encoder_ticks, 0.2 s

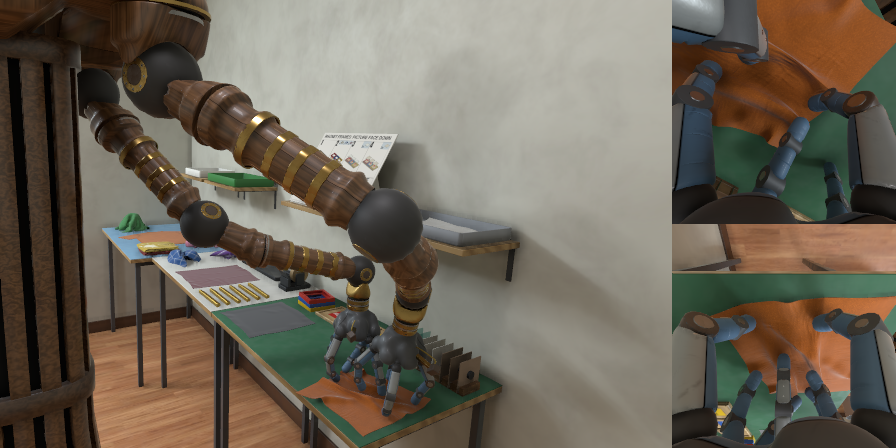R joints 67 66 -120 89 73 -55 -99, 590 -359 28, 2 20 -98, -64 76 14, 112, tips 0 -66 179, 66 0 178, 0 66 179, -66 0 179. L joints -70 49 75 53 -47 -76 11, 604 -218 16, -1 -2 -100, -100 9 1, 8, tips 0 58 177, 116 0 177, 0 30 158, -116 0 177. Torso joints 461. Base. Camera -209 -1042 627, 65 74 -17, 76 -65 5
2806,2795,682,3066,2875,1417,927,112,0,-66,179,66,0,178,0,66,179,-66,0,179,1254,2600,2906,2651,1510,1186,2175,8,0,58,177,116,0,177,0,30,158,-116,0,177,461,0,0,2048

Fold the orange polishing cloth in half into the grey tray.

2806,2795,682,3066,2875,1417,926,112,0,-66,179,66,0,179,0,66,179,-66,0,179,1239,2599,2908,2682,1516,1172,2164,22,0,66,179,108,0,180,0,20,167,-108,0,181,461,0,0,2048
